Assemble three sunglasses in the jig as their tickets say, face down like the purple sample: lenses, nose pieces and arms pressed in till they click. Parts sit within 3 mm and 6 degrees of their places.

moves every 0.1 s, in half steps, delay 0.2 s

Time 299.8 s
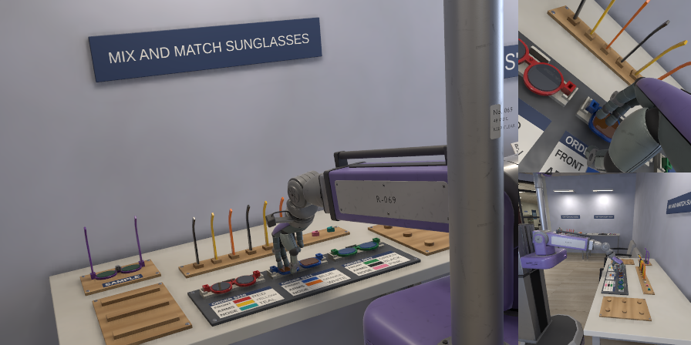C513 R504626545502600497459503591037t515521622i524573623m507573622r492531578l482532570e530571501

Ri500502500m500502501
Rm500503502
hold
hold
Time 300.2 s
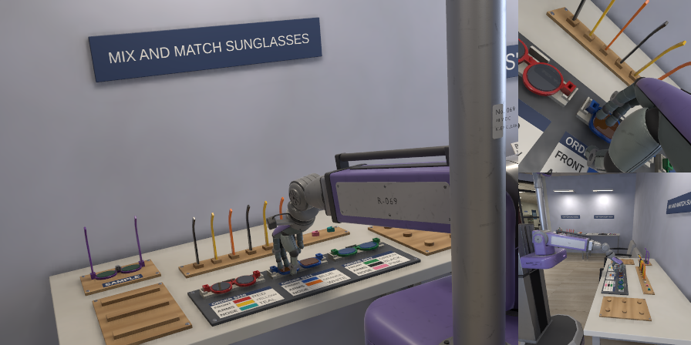C513 R504626545501600499459502591037t515521622i524573623m506573622r492531578l482532570e531572501

R504502498i499502501m500504503
R504480498i499503501
R502456500i500501500
R500442500i501499500m500499500
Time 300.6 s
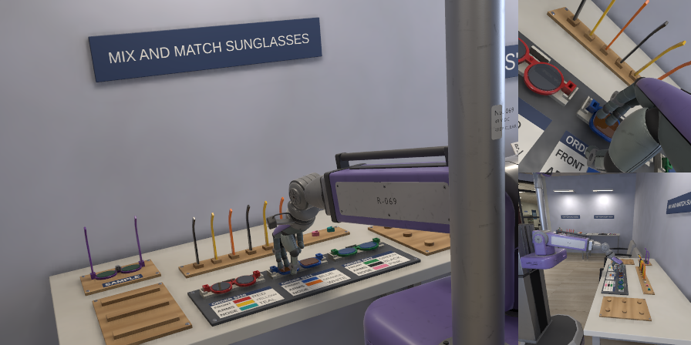C513 R504624544502600497459504591040t515521622i523576623m506576624r492531578l482532570e531570501

R502460500m500498499
R502484500498500500500i500499500
R502496500m500499499
hold
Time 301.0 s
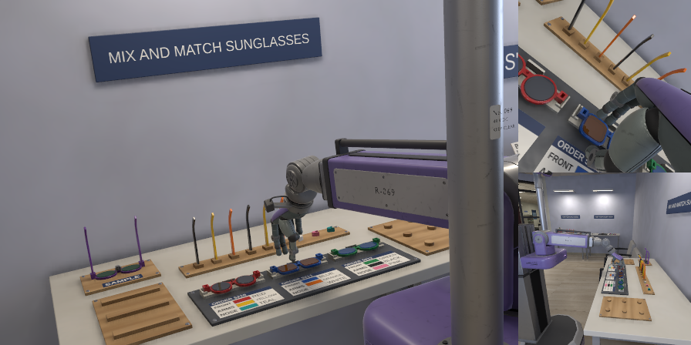C513 R504617545503600496459505591039t515521622i524574623m506575624r492531578l482532570e531563501

hold
Rt499496501i499505500m500497499
Rt499487502i497514500m499486494
Rt500477501i496523497m499470479
Rt501475499i495523495m500469471
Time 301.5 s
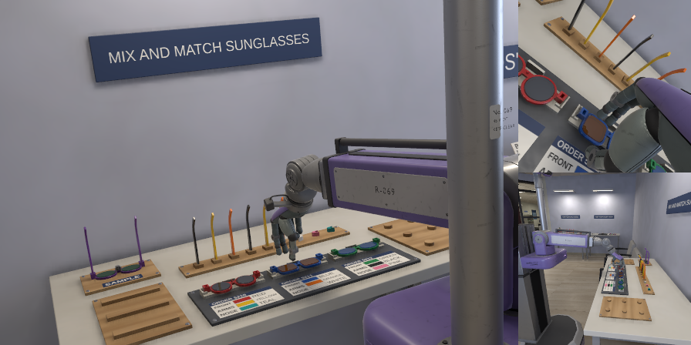C513 R504617545503600495459505591041t515519623i523577623m506572622r492531578l482532570e531563502

Rt501482498i495515496m501479473
Rm501492487
Rt500496499i498502499m500497493
Rm500499496
